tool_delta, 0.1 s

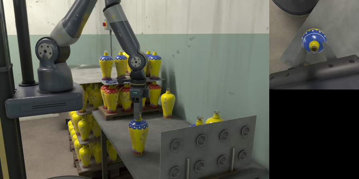R 13 327 921, 0 100 0, 22 0 98, 48. Base. Camera 504, 0 23 97, 100 1 0

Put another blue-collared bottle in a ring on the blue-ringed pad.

R500500500500500501463 B500500500
